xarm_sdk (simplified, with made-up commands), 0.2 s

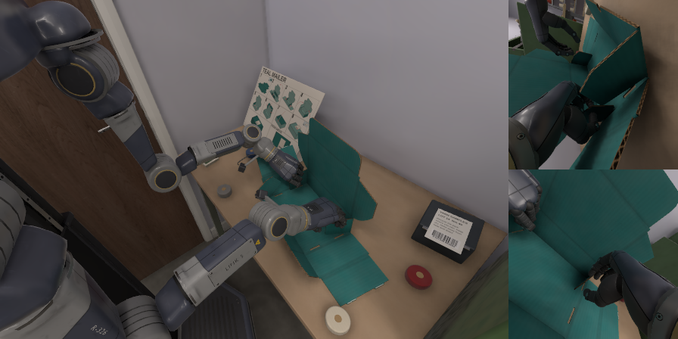R 543 -13 77, 33 4 -94, 90 31 32, 28, tips 15 25 125, 21 68 125, 5 69 126, -12 69 122, -28 71 109. L 548 204 37, 58 9 -81, -24 97 -7, 0, tips 16 -37 106, 20 -51 106, 6 -46 62, -10 -43 56, -22 -42 51. Base. Camera 330 -367 649, 9 74 -66, 97 -22 -12
right.set_servo_cartesian([543.1, -13.2, 77.1, 161.1, 3.4, 107.8])
right.set_gripper_position(247)
right.move_thumb(15.2, 25.4, 124.6)
right.move_index(21.5, 67.9, 125.1)
right.move_middle(4.7, 68.7, 125.9)
right.move_ring(-12.4, 68.7, 121.8)
right.move_little(-27.9, 70.8, 109.3)
left.set_servo_cartesian([547.5, 204.2, 36.9, -175.3, 35.7, -163.5])
left.set_gripper_position(0)
left.move_thumb(16.1, -37.3, 106.3)
left.move_index(19.9, -51.1, 106.4)
left.move_middle(6.2, -46.2, 61.6)
left.move_ring(-10.0, -43.2, 55.8)
left.move_little(-21.8, -41.6, 51.2)
base.move(0.0, 0.0, 0.0)

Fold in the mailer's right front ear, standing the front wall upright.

right.set_servo_cartesian([514.8, -45.5, 101.3, 167.0, 7.3, 110.3])
right.set_gripper_position(245)
right.move_thumb(15.3, 25.2, 124.7)
right.move_index(20.8, 67.9, 125.0)
right.move_middle(3.7, 68.7, 124.9)
right.move_little(-27.8, 70.6, 109.3)
left.set_servo_cartesian([546.0, 204.3, 27.3, -175.4, 35.1, -163.7])
left.move_thumb(20.2, -53.1, 96.2)
left.move_index(21.5, -39.9, 98.4)
left.move_middle(6.2, -46.0, 63.1)
left.move_ring(-10.4, -42.8, 55.7)
left.move_little(-21.2, -40.8, 51.8)
base.move(-0.1, 0.0, 0.0)
